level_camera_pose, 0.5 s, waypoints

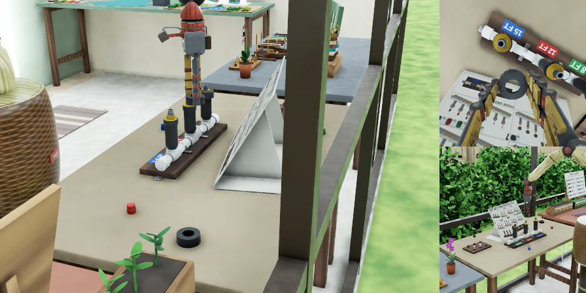R -73 428 1410, 0 100 -1, -17 1 99, 50. Base. Camera 633, 0 38 92, 100 1 0
R482607602500600499483501599050 B500500500

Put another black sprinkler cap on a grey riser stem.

R477604624500600500469500595042
